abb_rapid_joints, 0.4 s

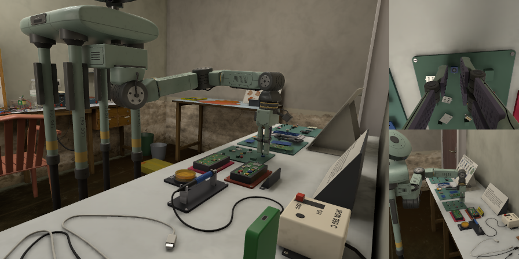R joints -77 101 90 97 79 88 -15, 691 245 36, 0 0 -100, -9 -100 0, 18. Torso joints 602. Base. Camera 999 -647 289, -57 80 -21, 81 58 3
MoveAbsJ [-76.7,101.2,90.3,96.8,78.7,88.5,-15.1], vmax, fine, tool0;
g_MoveTo 18.0;
Set_torso [601.8];
Set_base [0.0,0.0,0.0];

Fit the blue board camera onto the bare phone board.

MoveAbsJ [-76.8,101.0,90.5,97.1,79.1,88.1,-15.2], vmax, fine, tool0;
Set_base [0.0,0.1,0.0];
